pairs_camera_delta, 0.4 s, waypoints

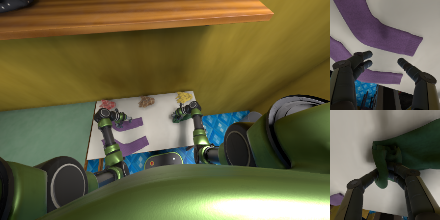R 98 69 987, -25 44 87, 97 13 21, 5, tips 0 -13 146, 12 9 146, -12 9 147. L -315 109 880, 0 46 89, 89 -40 20, 56, tips 0 37 145, 12 -36 146, -12 -36 146. Base. Head -11 63. Camera 945, 0 -45 -89

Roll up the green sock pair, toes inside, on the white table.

R: position x=-23 y=+2 z=-11 rotation rx=+0.2 ry=-3.7 rz=+0.0 grip=-5 thumb thumb_x=+0 thumb_y=+26 thumb_z=-14 index index_x=+0 index_y=-19 index_z=-9 middle middle_x=+0 middle_y=-20 middle_z=-10 | L: position x=+0 y=+0 z=+0 grip=+1 thumb thumb_x=+0 thumb_y=+1 thumb_z=+0 index index_x=+0 index_y=-1 index_z=+0 middle middle_x=+0 middle_y=+0 middle_z=+0 | base forward=+0 left=+0 turn_left=+0.0 | head pan=-0.1 tilt=+0.0
